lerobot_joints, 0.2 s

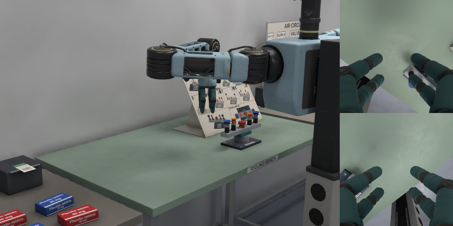R joints 123 70 -125 133 -85 80 4, 355 -240 151, 0 0 -100, -56 -83 0, 40, tips 19 -28 131, 19 28 131, -19 28 131, -19 -28 131. L joints 94 60 -88 133 -85 92 38, 351 174 178, 0 -1 -100, 82 -57 1, 39, tips 19 28 131, 19 -27 131, -19 -27 131, -19 28 131. Torso joints 734. Base. Camera -972 1305 602, 78 -57 -25, -59 -81 0
{"right_j1.pos": 122.7, "right_j2.pos": 70.0, "right_j3.pos": -124.6, "right_j4.pos": 133.5, "right_j5.pos": -84.6, "right_j6.pos": 79.9, "right_j7.pos": 4.1, "right_grip.pos": 35, "right_thumb_x.pos": 18.7, "right_thumb_y.pos": -28.0, "right_thumb_z.pos": 130.8, "right_index_x.pos": 18.6, "right_index_y.pos": 27.8, "right_index_z.pos": 130.9, "right_middle_x.pos": -18.6, "right_middle_y.pos": 27.6, "right_middle_z.pos": 131.2, "right_ring_x.pos": -18.6, "right_ring_y.pos": -27.9, "right_ring_z.pos": 130.9, "left_j1.pos": 93.7, "left_j2.pos": 59.9, "left_j3.pos": -88.0, "left_j4.pos": 132.8, "left_j5.pos": -85.2, "left_j6.pos": 91.8, "left_j7.pos": 38.1, "left_grip.pos": 35, "left_thumb_x.pos": 18.9, "left_thumb_y.pos": 28.3, "left_thumb_z.pos": 131.1, "left_index_x.pos": 18.6, "left_index_y.pos": -27.4, "left_index_z.pos": 130.5, "left_middle_x.pos": -18.6, "left_middle_y.pos": -27.2, "left_middle_z.pos": 130.7, "left_ring_x.pos": -18.6, "left_ring_y.pos": 27.6, "left_ring_z.pos": 130.7, "t1.pos": 733.8, "forward.pos": 0.0, "left.pos": 0.0, "turn_left.pos": 0.0}

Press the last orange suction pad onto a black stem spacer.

{"right_j1.pos": 122.6, "right_j2.pos": 69.9, "right_j3.pos": -124.6, "right_j4.pos": 133.4, "right_j5.pos": -84.6, "right_j6.pos": 79.9, "right_j7.pos": 4.1, "right_grip.pos": 36, "right_thumb_x.pos": 18.7, "right_thumb_y.pos": -27.9, "right_thumb_z.pos": 130.5, "right_index_x.pos": 18.6, "right_index_y.pos": 27.8, "right_index_z.pos": 130.9, "right_middle_x.pos": -18.6, "right_middle_y.pos": 27.5, "right_middle_z.pos": 131.0, "right_ring_x.pos": -18.6, "right_ring_y.pos": -27.2, "right_ring_z.pos": 130.7, "left_j1.pos": 94.3, "left_j2.pos": 68.8, "left_j3.pos": -86.6, "left_j4.pos": 132.6, "left_j5.pos": -83.9, "left_j6.pos": 94.3, "left_j7.pos": 29.1, "left_grip.pos": 36, "left_thumb_x.pos": 18.9, "left_thumb_y.pos": 28.2, "left_thumb_z.pos": 131.1, "left_index_x.pos": 18.6, "left_index_y.pos": -27.5, "left_index_z.pos": 130.5, "left_middle_x.pos": -18.6, "left_middle_y.pos": -26.9, "left_middle_z.pos": 130.6, "left_ring_x.pos": -18.6, "left_ring_y.pos": 27.4, "left_ring_z.pos": 130.8, "t1.pos": 733.8, "forward.pos": -0.2, "left.pos": -0.1, "turn_left.pos": 0.0}
